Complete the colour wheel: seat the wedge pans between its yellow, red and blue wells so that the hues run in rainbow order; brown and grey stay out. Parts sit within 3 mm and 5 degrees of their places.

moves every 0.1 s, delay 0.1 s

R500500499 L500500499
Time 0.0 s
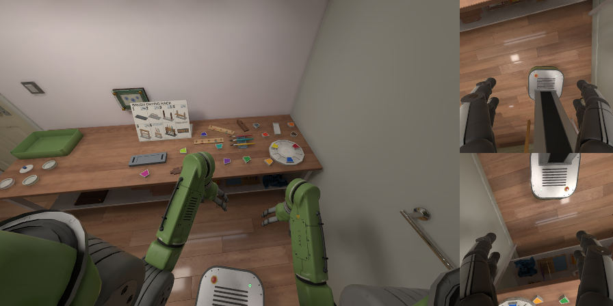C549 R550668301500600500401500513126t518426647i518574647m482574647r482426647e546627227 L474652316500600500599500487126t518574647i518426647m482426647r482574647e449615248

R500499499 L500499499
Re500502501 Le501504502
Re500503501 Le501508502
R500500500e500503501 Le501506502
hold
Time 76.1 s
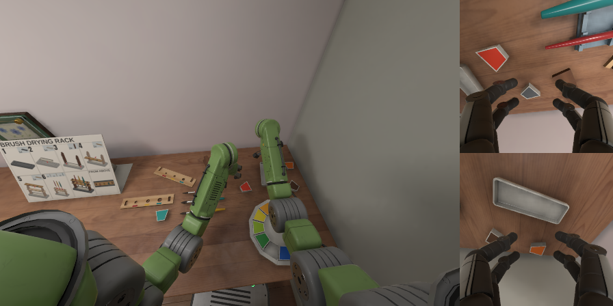C549 R554654370534593510471500596060t518462646i518538646m482537646r482462647e541620291 L495654354504593535401500513060t518538646i518461646m482462646r482537646e461632271

hold
hold
R501499499
R506499501500501500500
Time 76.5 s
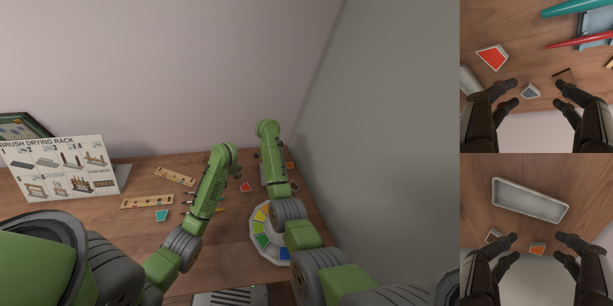C549 R554654370534593510471500596060t518462646i518538646m482537646r482462647e541620291 L494654354504593535401500513060t518538646i518461646m482462646r482537646e461632271

R514500503500503500500
R526502506500505500500
R535504508501507500500
R539508510501508500500
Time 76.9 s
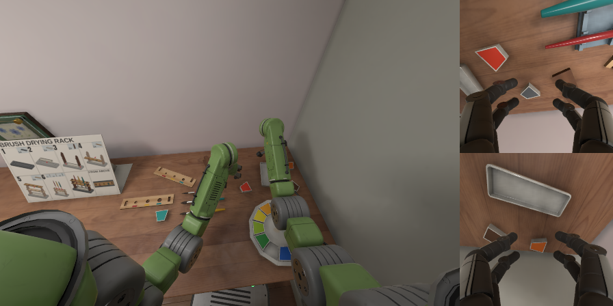C549 R561655372535593508475501597060t518462646i518538646m482537646r482462647e543619293 L495654354504593535401500513060t518538646i518461646m482462646r482537646e461632271

R539512510500508500500
R534513508500507500500
R528512506501507500500
R519509504501506500500
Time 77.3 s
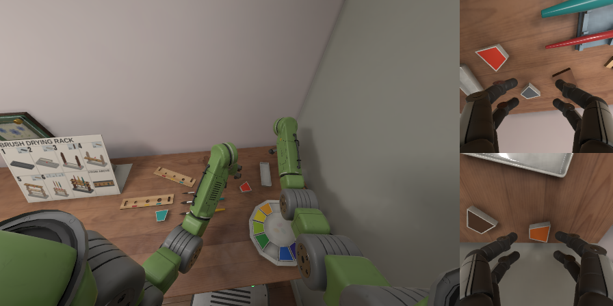C549 R577660376535594504487501599060t518462646i518538646m482537646r482462647e550616298 L494654353504593535401500513060t518538646i518461646m482462646r482537646e461632271

R511505502501504499500
R505502500
hold
hold
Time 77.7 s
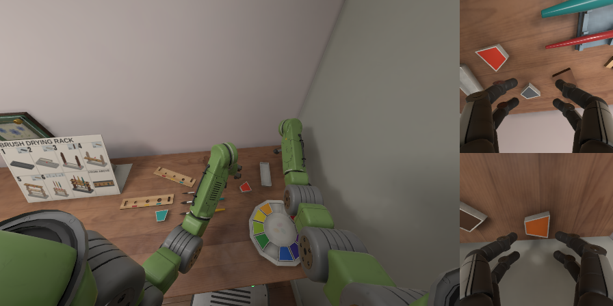C549 R583663377536593502494500600060t518462646i518538646m482537646r482462647e553615299 L494654353504593535401500513060t518538646i518461646m482462646r482537646e461632270

hold
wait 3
R499507500
R499515500500500501500
R499516500
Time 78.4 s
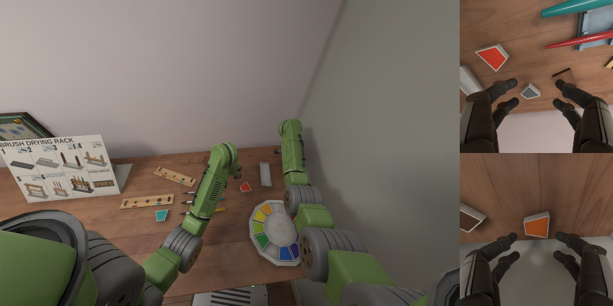C549 R583664378536593503494500600060t518462646i518538646m482537646r482462647e553615300 L494654353504593535401500513060t518538646i518461646m482462646r482537646e461632271

R500513499
R500507499
hold
hold
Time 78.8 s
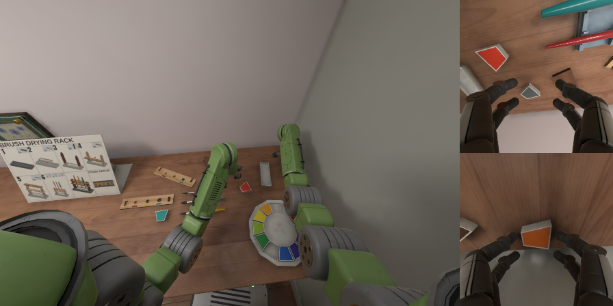C549 R583670378535594502493500600060t518462646i518538646m482537646r482462647e553616299 L494654353504593535401500513060t518538646i518461646m482462646r482537646e461632270

R499499498
Rt500503500i500497500m500498500r500503499 L498499499
Rt500505500i500492500m500495500r500505499 L492499500499497500500
R500499499i500495500r500505500 L483499502497492500500
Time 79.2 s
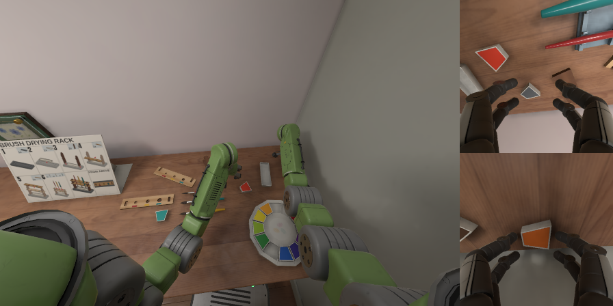C549 R583670378535594503493500600059t518463646i518538646m482537646r482463647e553616299 L494654353504593535401500513060t518538646i518461646m482462646r482537646e461632270

Rt500505500i500495500m500495500r500505500 L471499504496488500500
Rt500505500i500495500m500495500r500504500 L461499505495485500500
Rr500504500 L457500505494483499500
Rt500503499i500495499m500495499r500505499 L455500505494483499500
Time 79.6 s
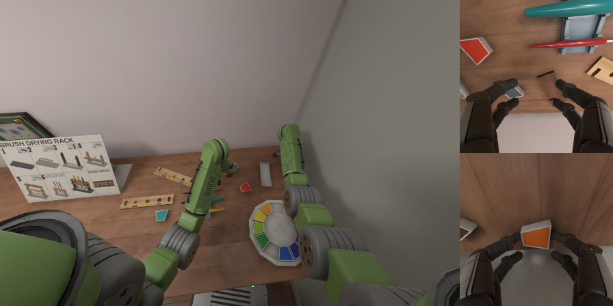C549 R583670378535594503493500600048t518468646i518532646m482532646r482468646e553616299 L485654355500595531400500499060t518538646i518461646m482462646r482537646e458631273

Rt500507499i500490498m500490498r500511498 L455501503494483500500
R500497499t500511497i500483496m500485496r500516496 L457500502495482499500
R500490499t500512497m500486497 L461500501495483499500
R499481498m500492498r500508498 L466500501495484499500
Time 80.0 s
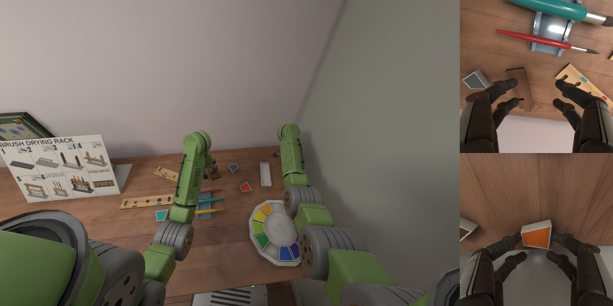C549 R583670378535594502493500600041t518471646i518529646m482522644r482478644e553616299 L463655357494598520405501469060t518538646i518461646m482462646r482537646e454628276

R496470492t500509499i500489498m500500501r500499501 L475501500496487499500
R491464484t500506499i500491498m500506502r500495502e499500498 L485500499497488499500e496491506
R484472471499501500500t500505500i500493499m500508503r500493503 L494499499498479499500
R479484459t500504499i500494499m500507502r500493502 L498499499500468500500
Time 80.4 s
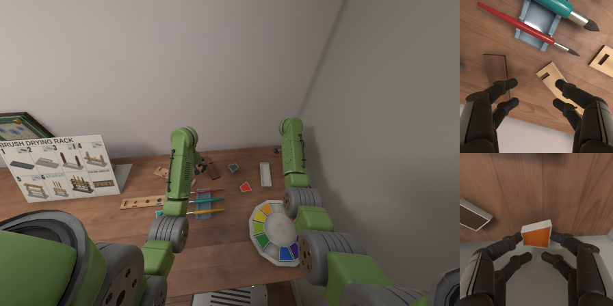C549 R581659375535594503493500600041t518471647i518529646m482517644r482483644e553617297 L451656357493599512413500450060t518538646i518461646m482462646r482537646e451626279

R476493454499502499500t500503499i500496499m500505501r500494501 L500499499500464501500
R475496454m500504501r500495501 L501499500500463500500
R475499454499502500500i500497500m500503501 L501500500501462500500
R475500454499503500500t500503500m500503501 L499499500501465501500
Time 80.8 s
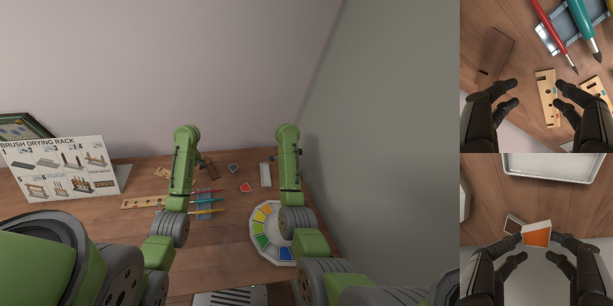C549 R571654357536593503495499600042t518471647i518529647m482524646r482476646e547626283 L451656357488599507450500413060t518538646i518461646m482462646r482537646e452625283

R475501454499503500500t500502500r500498500 L492498500501478503500
R475501454 L484497501501490506500
R475502453498502500500i500497499 L475497502502494510500
R475505454498503500500 L471497503502494513500
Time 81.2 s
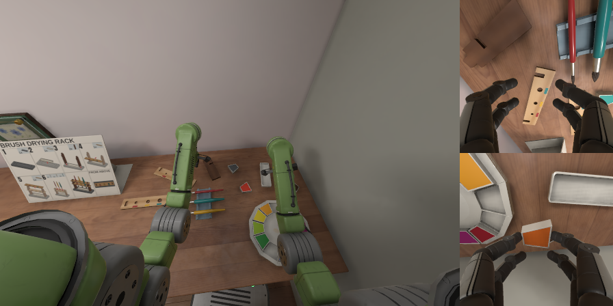C549 R560654337536593502498499600043t518471647i518530647m482526647r482474646e544626264 L447656358482598503485500401060t518538646i518461646m482462646r482537646e452623285

R478510460 L477497503501495512500
R482514467499502501500m500501500 L487498502501496509500
R489516479 L495499501501498505500
R496514490 L499499499
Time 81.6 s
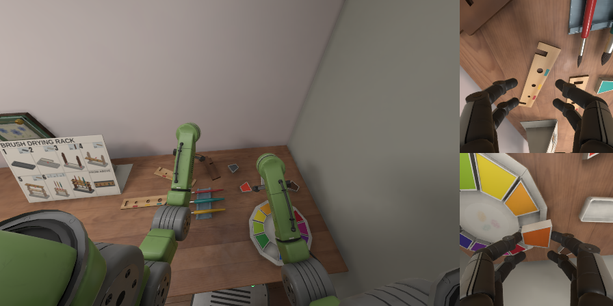C549 R551658320536593500501499600043t518471647i518530647m482527647r482473646e544625248 L437655360466594502493500400060t518538646i518461646m482462646r482537646e452624287

R499508497
R500502499
hold
hold
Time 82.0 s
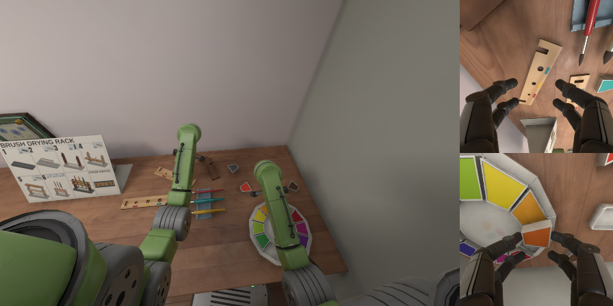C549 R549662318535594499501500600043t518471647i518530647m482527647r482473646e544627246 L437655360464593502493500400060t518538646i518461646m482462646r482537646e452624287

hold
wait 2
R502499499500501498500
R503499499501501497500
R504499499501500496500
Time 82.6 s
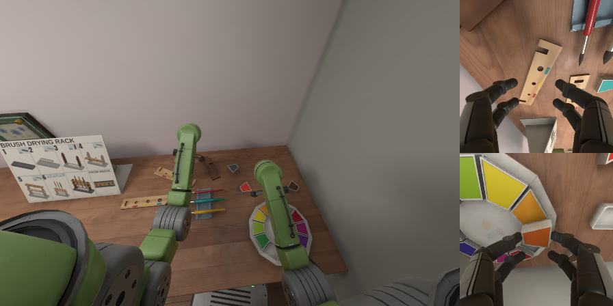C549 R550662318536593499502501600043t518471647i518530647m482527647r482473646e544627247 L437655360464593503493500400060t518538646i518461646m482462646r482537646e452624287

R504500498500500496500e500498499
R503502498e500497499
R502503499e500499499
R501506499e500502499
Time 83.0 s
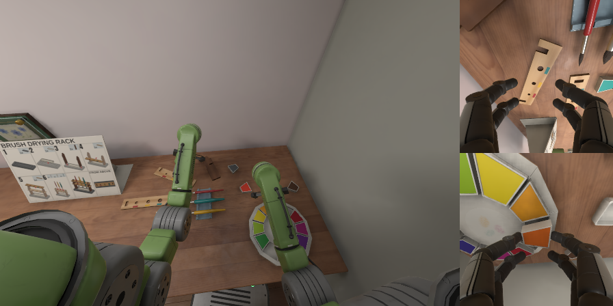C549 R551663317541591499502500600043t518471647i518530647m482527647r482473646e544627246 L437655360464593503493500400060t518538646i518461646m482462646r482537646e452625287

R500507499e500503499
R500508499e500503499
R500507499e500502499
R500504499
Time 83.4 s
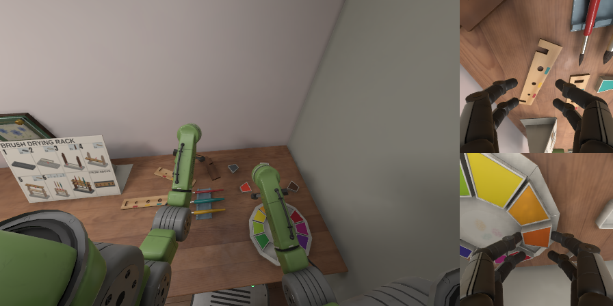C549 R551666317541591499502500600043t518471647i518530647m482527647r482473646e544628245 L437655360464593503493500400060t518538646i518461646m482462646r482537646e452625287

R500502499
hold
hold
Rt500501500i500498500
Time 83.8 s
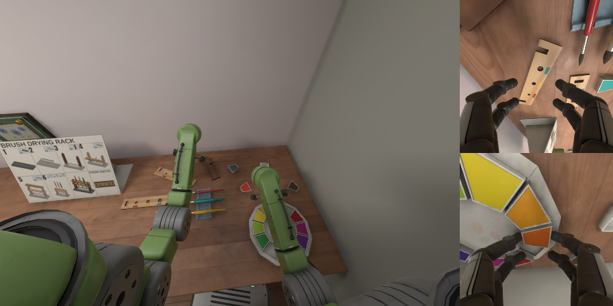C549 R552667317541591499502500600043t518471647i518530647m482527647r482473646e544628245 L437655360464593503493500400060t518538646i518461646m482462646r482537646e452625287

Ri500499500
Rt500499500i500501500
Rt500499500m500502500r500498500
Rt500498500i500502500m500503500r500497500
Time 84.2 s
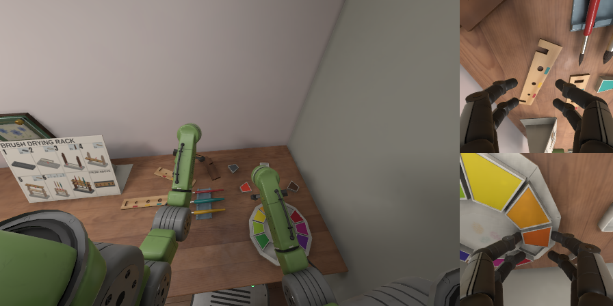C549 R552667317541591499502500600045t518470647i518531647m482527647r482473646e544628245 L437655360464593503493500400060t518538646i518461646m482462646r482537646e452625287

Rt500497500i500503500m500504500r500496500
Rt500494500i500507500m500507500r500493500
Rt500493500i500508500m500508500r500492501
Rm500507500
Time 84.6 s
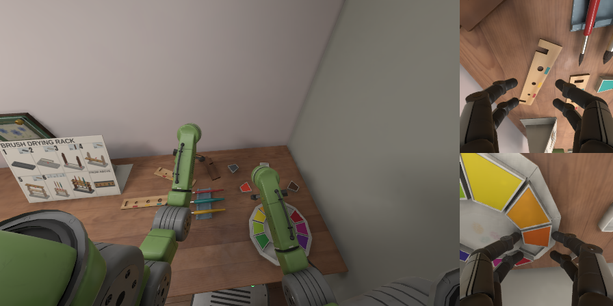C549 R552667317541591499502500600050t518467647i518534647m482531647r482469646e544628245 L437655360464593503493500400060t518538646i518461646m482462646r482537646e452625287

Rr500496500
Ri500501500r500498500
Ri500499500
R500499499r500499500
R500493500
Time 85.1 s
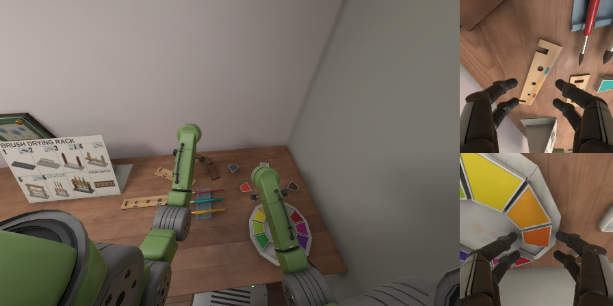C549 R552667317541591499502500600061t518462647i518539647m482538647r482463647e544628245 L437655360464593503493500400060t518538646i518461646m482462646r482537646e452625287

R500486502
R499479511500497501500
R497476523500493503500
R496481533500489506500
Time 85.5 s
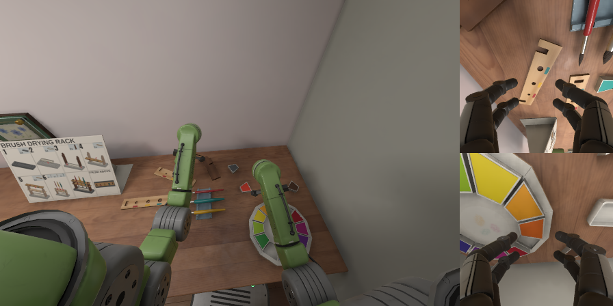C549 R551661321540592500499500600061t518462647i518539647m482538647r482462647e544625248 L437655360464593503493500400060t518538646i518461646m482462646r482537646e452625287

R495488538500486507500
R495493540499485507500
R494495541499485507500
R493497541499485507500
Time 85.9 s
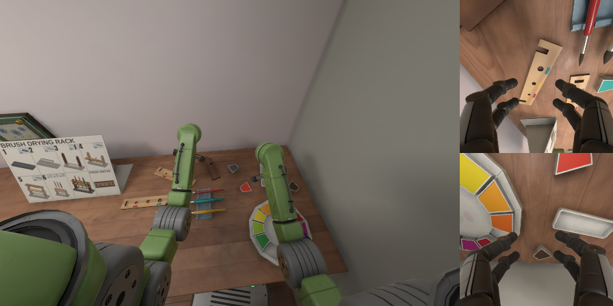C549 R549656338529595505478501598061t518462647i518539647m482538647r482462647e542622261 L437655360464593503493500400060t518538646i518461646m482462646r482537646e452625286

R492499539499485508500
R491500534499485508500
R492500529498485507500
R494500521498488505500
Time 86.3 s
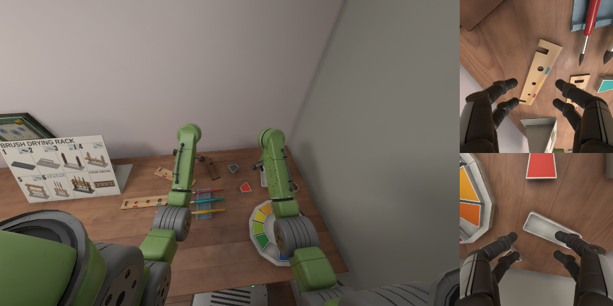C549 R545656353519598507460501592061t518462647i518539647m482538647r482462647e542619276 L437655360464593503493500400060t518538646i518461646m482462646r482537646e452625286

R496500512499489504500
R499500504500476502500
R500499500501461501500
R500499498501454500500
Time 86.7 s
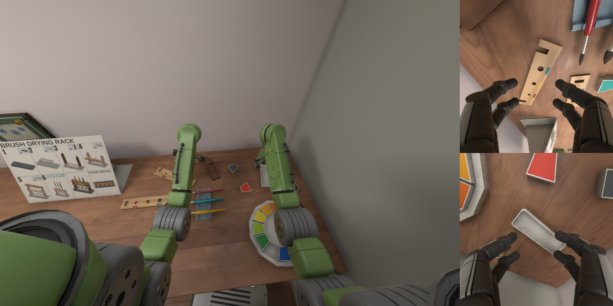C549 R543656360510599509431500573061t518462647i518539647m482538647r482462647e543617281 L437655359464593503493500400060t518538646i518461646m482462646r482537646e452625286

R501500498500453500500
R501500499500453500500
R501499500501456500500
R500499507503472500500
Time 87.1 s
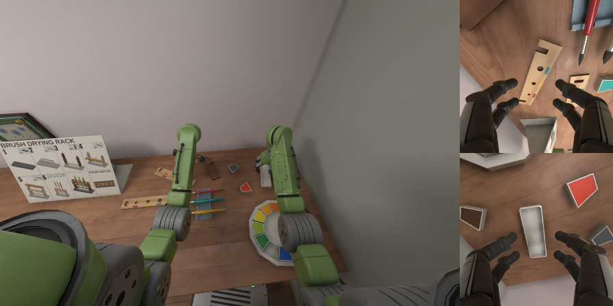C549 R543656360501599514401500510061t518462647i518539647m482538647r482462647e545617278 L437655360464593503493500400060t518538646i518461646m482462646r482537646e452625286

R498498515506488500500
R496497524511494501500
R496497528514494502500
R498497522512495502500
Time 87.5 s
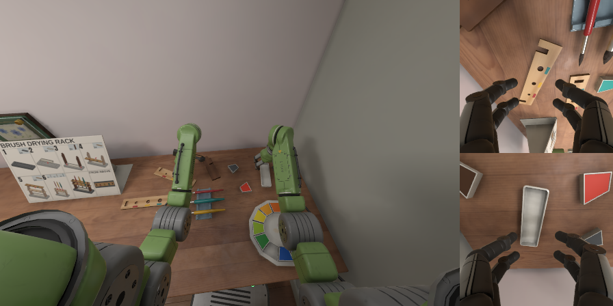C549 R542656367497597523401500490061t518462647i518539647m482538647r482462647e546618279 L437655360464593503493500400060t518538646i518461646m482462646r482537646e452625286

R499498512509496501500
R499499504
R500499500
hold
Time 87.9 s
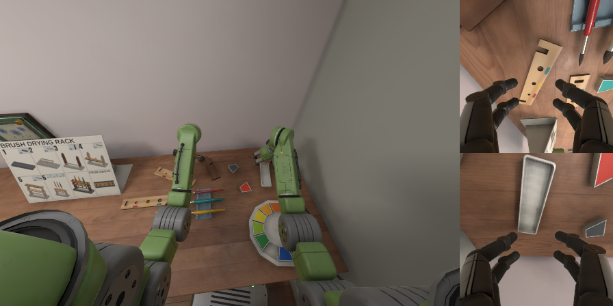C549 R541655374494593535401500484061t518462647i518539647m482538647r482462647e546621279 L436655359464593503493500400060t518538646i518461646m482462646r482537646e452625286

hold
B496499504
B485496514
B470491529
B458487541
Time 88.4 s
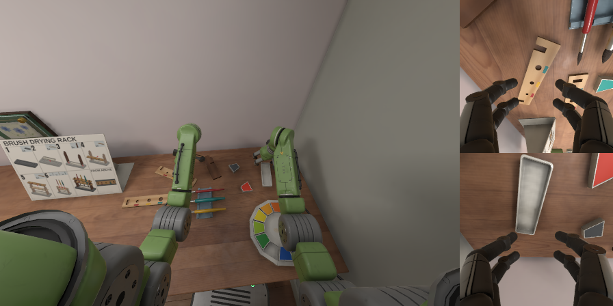C549 R541656373494594535401500484061t518462647i518539647m482538647r482462647e546620276 L436655358464593502493499400060t518538646i518461646m482462646r482537646e452624284

B450485548
B449484549
B454485546
B464489536
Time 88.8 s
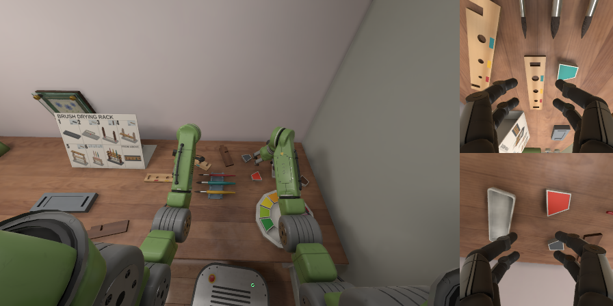C549 R541655373494593535401500484061t518462647i518539647m482538647r482462647e546621276 L437654359464593503493500400060t518538646i518461646m482462646r482537646e452625282

B478494523
hold
hold
hold
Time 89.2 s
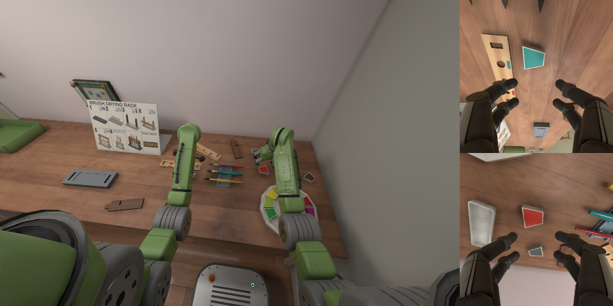C549 R541655375494593536401500484061t518462647i518539647m482538647r482462647e546621281 L436654361464593503493501400060t518538646i518461646m482462646r482537646e452625289

hold
hold
hold
hold
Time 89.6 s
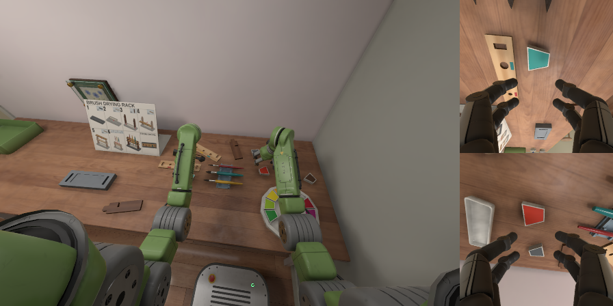C549 R541655374494593535401500484061t518462647i518539647m482538647r482462647e546621278 L437655359464593502493500400060t518538646i518461646m482462646r482537646e452625285

hold
hold
hold
R502507499 L505506499
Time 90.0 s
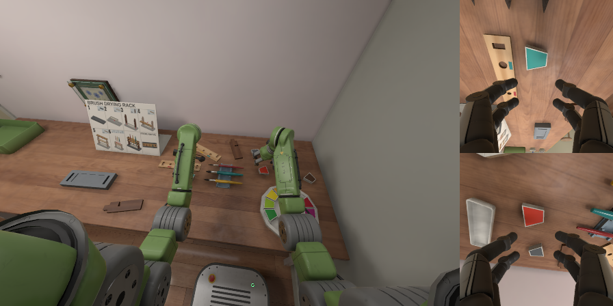C549 R541655374494593535401500484061t518462647i518539647m482538647r482462647e546621279 L437655360464593502493500400060t518538646i518461646m482462646r482537646e452625286

R504516498 L509515498e503506498
R504527498e501504499 L507527498e502512496
R502533499e501512495 L504535499e500508498
R500528499 L501529500
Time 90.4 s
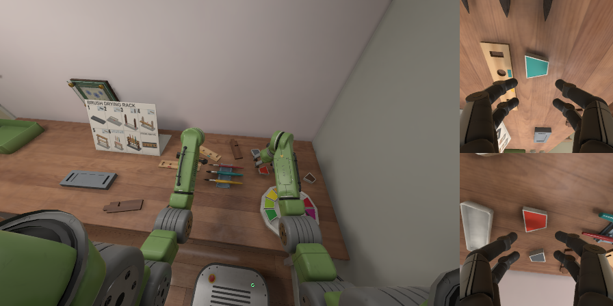C549 R542662374494594535401500484061t518462647i518539647m482538647r482462647e546622277 L439662360464593502493500400060t518538646i518461646m482462646r482537646e453627285

R500517500 L500518499
R500507499 L500508498
hold
hold
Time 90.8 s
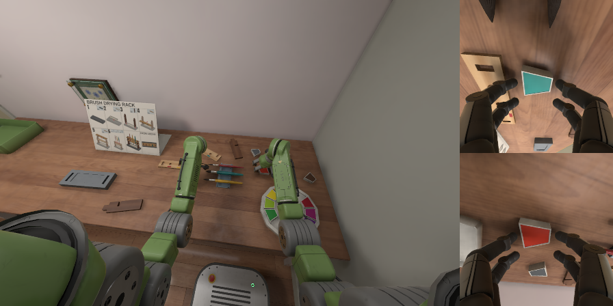C549 R543670374494593535401500484061t518462647i518539647m482538647r482462647e547625276 L439671359464593502493500400060t518538646i518461646m482462646r482537646e453629283

hold
Rt500503500i500497500m500497500r500503500 L500499500t500497500i500503500m500503500r500497500
Rt500506500i500492500m500495500r500505500 Lt500495500i500508500m500505500r500495500
Ri500495500r500505500 Lt500495500i500505500
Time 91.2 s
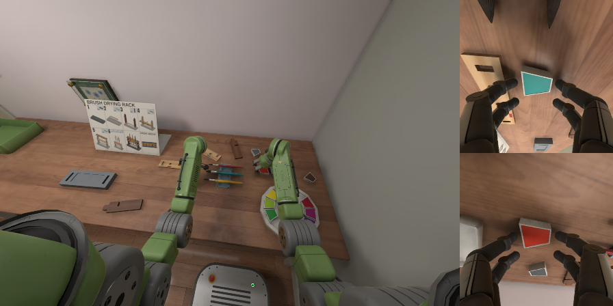C549 R543670374494593535401500484058t518463647i518537647m482537647r482463647e547626276 L439670360464593502493500400058t518537646i518462646m482463646r482536646e453630283

Rt500506500i500495500m500495500r500505500 Lt500495500i500505500m500505500r500495500
Rt500505500i500495500m500495500r500505500 Lt500495500i500505500m500505500r500495500
Rt500502500i500498500m500498500r500502500
Rt500506498i500492498m500492498r500508498 Li500503500
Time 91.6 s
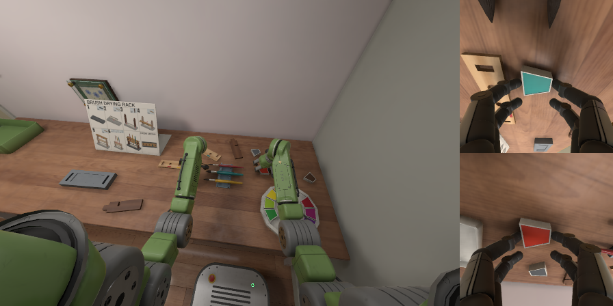C549 R543670374494593535401500484045t518470647i518531647m482531647r482469647e547626276 L439670360464593502493500400045t518530647i518469646m482469646r482531646e453630283

Rt500510497i500486497m500487497r500513497 Lt500494499i500508499m500508499r500492499
Rt500512497i500484496m500485496r500515496 Lt500490498i500514497m500514497r500486497
Rt500509498i500487497m500492498r500508498 Lt500488497i500517496m500515496r500485496
Rt500508498i500489498m500499500r500501500 Li500515496m500510497r500490497
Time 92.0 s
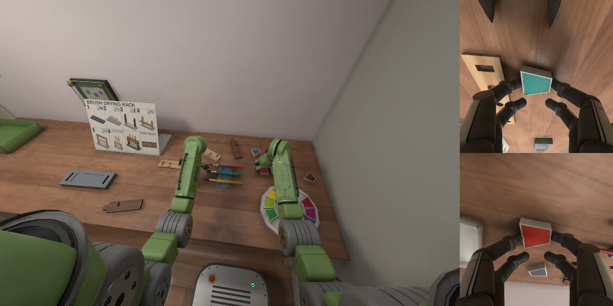C549 R543670374494593535401500484041t518472646i518529646m482521644r482480644e546626276 L439670360464593502493500400042t518529647i518471646m482476645r482524645e453630283

Rt500506499i500492499m500505502r500495502 Lt500491498i500511497m500501500r500499500
Rt500504499i500494499m500506502r500494502 Lt500493499i500509498m500495502r500505502
Rt500503500i500495499m500506502r500494502 Lt500495499i500507499m500493503r500507503
Ri500495499m500505501r500495501 Lt500496499i500506499m500493502r500507502
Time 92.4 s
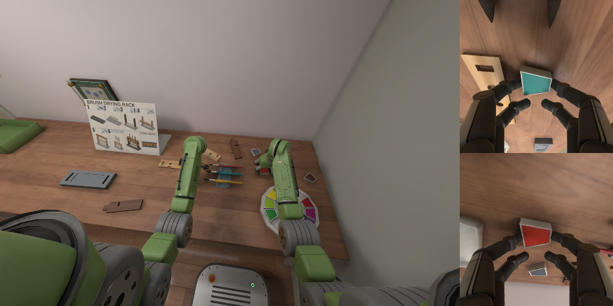C549 R543670374494593535401500484042t518472647i518530647m482522645r482478645e547626276 L439670360464593502493500400041t518528647i518471646m482482644r482518644e453630283

Rt500502500i500496500m500504501r500496501 Li500505499m500495501r500505501
R500498499i500497499 L500498499t500497500i500504500m500496501r500504501
R500492499m500502500r500498500 L500490499m500497501r500503501
R501483498i500497499m500502500r500498500 L501480499i500503500
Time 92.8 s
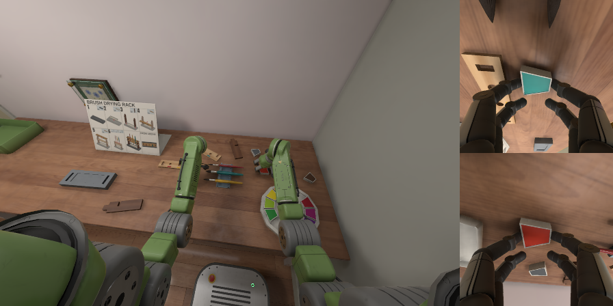C549 R543670374494593535401500484043t518471647i518530647m482526646r482474646e547625276 L439670360464593502493500400043t518529647i518470647m482476646r482524646e453629283

R504471495500499500500 L507470497500501500500t500498499m500498500r500502500
R509464489500497500500 L516464495500503500500
R519471478500493500500 L530472492500508500500
R529483468500488500500t500502499 L541484489499514500500m500499500r500501500
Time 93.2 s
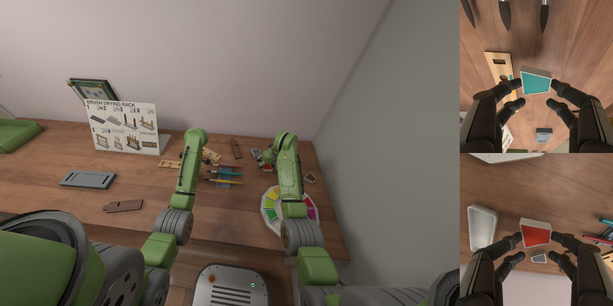C549 R546657371493593535402500480043t518471647i518530647m482528646r482472646e548623275 L444657358465593505489501401043t518529647i518470647m482474646r482526646e454624284

R534492464500485500500e508502488 L546492489499517500500e513492487
R534496464499483500500m500501500e508504491 L548496489500518500500t500498500i500503499e513495487
R534499463500482500500t500504499i500495499m500498500r500502500e508504493 L548499489500519500500e512500489
R534502462500483500500t500506499i500492499m500495499r500505499 L547500490500519500500
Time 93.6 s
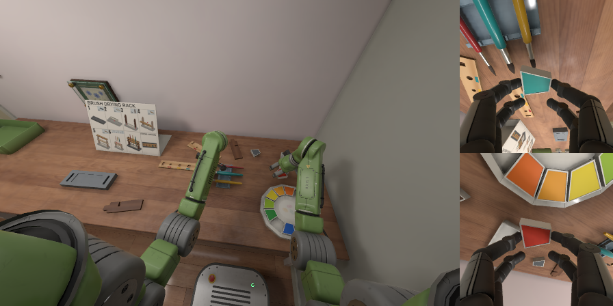C549 R559655356485593533409500458043t518471647i518530647m482528646r482472646e553625267 L465655354466593513464500407043t518529647i518470647m482473646r482526646e459622279

R534504462500483500500t500507499i500490498m500494499r500506499 L547500490500518499500
R532506463499483500500t500506499i500492498m500496499r500504499 L546499489500518499500
R528510467499484500500t500504499i500493499m500500501r500500501 L543499489500519500500
R523514474500486500500t500503499i500495499m500502500r500498500 L538499491500518500500
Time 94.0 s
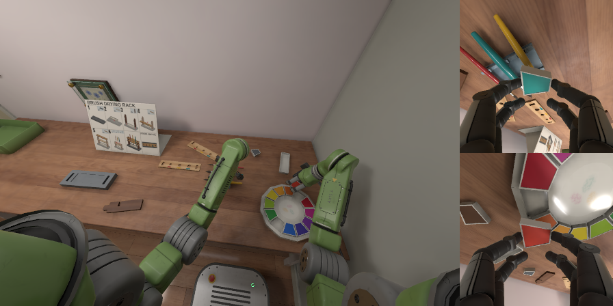C549 R573656340477593528422500437042t518472647i518530647m482523645r482477645e557626258 L486654350471593522439500421043t518529647i518470647m482473646r482526646e465623275

R513514484500492499500m500503501r500497501 L527500494500514499500
R505512493499497499500t500503499i500496499m500503500r500497500 L516500496500510499500
R500507498t500502500i500497500 L507499498500506499500
Rm500502501r500498501 L501499499
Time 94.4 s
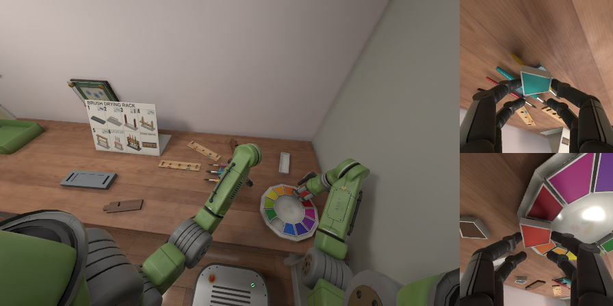C549 R578662334474593525430500429043t518471647i518530647m482526646r482474646e558627255 L497655348476593527424500434043t518529647i518470647m482473646r482526646e468624273

hold
Rm500502500r500498500
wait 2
Ri500497499
hold
